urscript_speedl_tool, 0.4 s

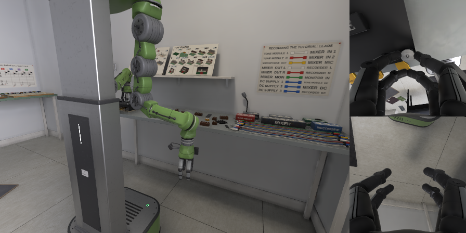R 64 447 685, 0 100 0, 23 0 97, 60, tips 18 -38 147, 18 38 147, -18 38 147, -18 -38 147. L -423 241 1424, -5 100 -5, 73 0 -69, 21, tips 19 18 146, 18 -19 146, -18 -6 141, -18 5 141. Base. Camera 1107, 1 24 97, 100 -2 0

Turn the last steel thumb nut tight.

speedl(in_tool([0.000, 0.000, 0.000, 0.00, 0.00, 0.00]), a=5) # right
rq_move(134) # right
set_thumb([0.000, 0.000, 0.000]) # right
set_index([0.000, 0.000, 0.000]) # right
set_middle([0.000, 0.000, 0.000]) # right
set_ring([0.000, 0.000, 0.000]) # right
speedl(in_tool([0.008, -0.028, -0.002, 0.12, 0.01, 1.64]), a=5) # left
rq_move(246) # left
set_thumb([-0.002, 0.005, 0.007]) # left
set_index([0.000, -0.009, 0.010]) # left
set_middle([0.000, -0.012, 0.012]) # left
set_ring([0.000, 0.013, 0.014]) # left
set_base([0.000, 0.000, 0.000])
